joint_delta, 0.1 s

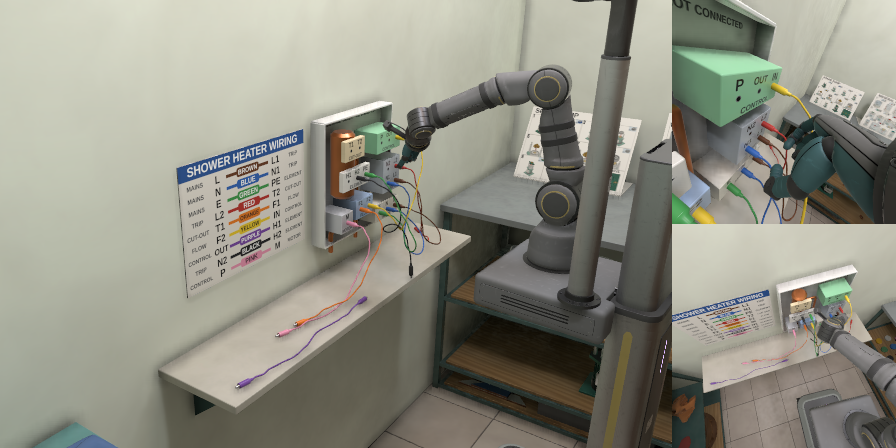R joints -3 6 12 111 123 -57 -44, 513 -9 302, 46 1 -89, 15 -99 7, 14, tips 14 20 91, 14 58 92, 6 36 59. Torso joints 589. Base. Camera -478 1497 835, 59 -72 -37, -77 -63 1

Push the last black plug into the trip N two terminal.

R479486530458564419332508t499495500i499506499m499501502 B500500500
